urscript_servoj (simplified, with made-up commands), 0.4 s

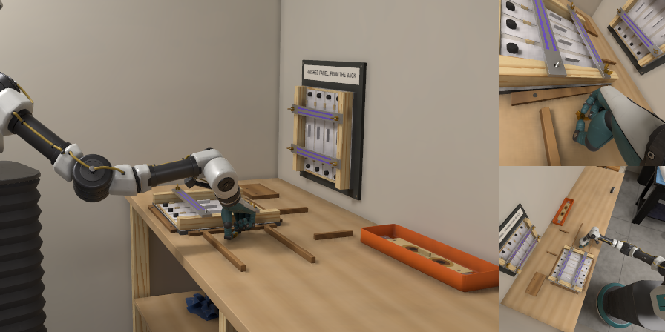R joints 32 43 63 63 -73 -47, 524 -519 -4, 1 0 -100, 90 44 1, 5, tips 17 32 106, 18 60 108, 6 43 74, -10 40 66, -21 39 59. Torso joints 356. Base. Camera -532 -1853 509, 63 76 -18, 77 -64 1
servoj([0.5626, 0.7560, 1.0989, 1.1019, -1.2700, -0.8129])
rq_move(242)
set_thumb([0.017, 0.032, 0.106])
set_index([0.018, 0.060, 0.108])
set_middle([0.006, 0.043, 0.074])
set_ring([-0.010, 0.040, 0.066])
set_little([-0.021, 0.039, 0.059])
set_torso([0.356])
set_base([0.000, 0.000, 0.0000])

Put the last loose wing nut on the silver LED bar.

servoj([0.5680, 0.7513, 1.0928, 1.0908, -1.2771, -0.8129])
rq_move(250)
set_thumb([0.018, 0.033, 0.105])
set_index([0.019, 0.055, 0.107])
set_middle([0.006, 0.043, 0.073])
set_ring([-0.010, 0.040, 0.065])
set_little([-0.022, 0.039, 0.059])
set_base([0.000, 0.000, -0.0001])
